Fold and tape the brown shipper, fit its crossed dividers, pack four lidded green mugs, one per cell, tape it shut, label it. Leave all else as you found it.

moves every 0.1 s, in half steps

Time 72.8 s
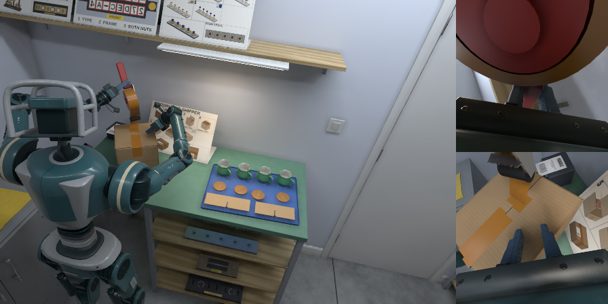C536 R416720587433569526537501593030e470701500 L390658605569456557460542581022e295664528

R482504560502510498500
R487520542502510498500
R492532521500508500500 L500498498
R500526502500504500500 L508500489500502502500
R506520491 L512504480502504502500
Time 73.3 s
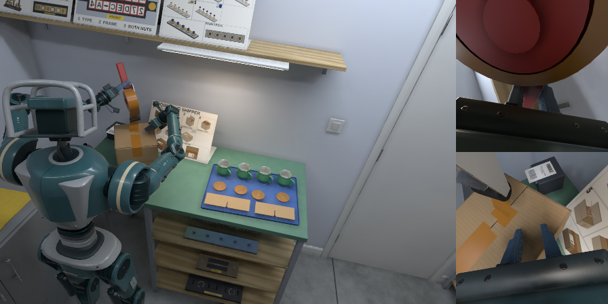C536 R414723594434569531543499590030e461697504 L391658603570457556460542582022e295664527

R509520481498500498500 L515508472502504502500
R510520475496498497500 L521508463503504505500
R514520468496496497500 L524506455503504505500
R514520464496494497500e538520478 L525506449503502505500e494490497
R513520460498494498500 L525506447503502505500e499488496
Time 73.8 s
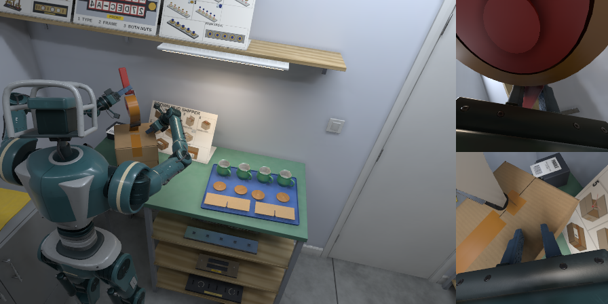C536 R416723587433568530540499592030e469702500 L396660591573458553460537584022e293663526

R513520458496494497500 L527506446503504505500e497488495
R513520458496494497500 L526508446501504504500e500492498
R513520458496494497500 L525508447501502504500e502492498
R515520458496494497500 L527508448503502505500e506494501
R515520460496494497500 L527506448503504505500e508492501
